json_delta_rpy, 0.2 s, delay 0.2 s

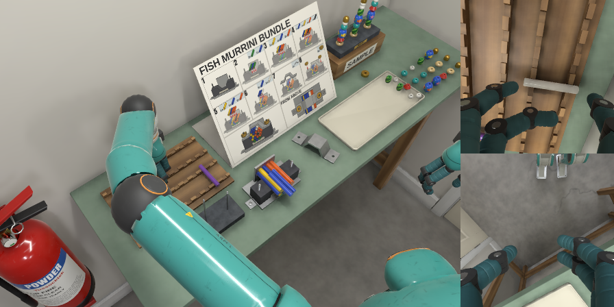R 362 -158 166, 0 0 -100, 0 100 0, 50, tips 0 -34 146, 12 33 147, -12 33 147. L 538 490 54, -1 -1 -100, 77 63 -1, 63, tips 0 72 146, 12 -31 147, -12 15 123. Base. Camera -33 358 933, 57 -6 -82, -11 -99 0

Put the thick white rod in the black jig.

{"right": {"grip": 0.40}, "left": {"position": {"x": -0.2, "y": 0.2, "z": -8.3}, "grip": 0.51}}
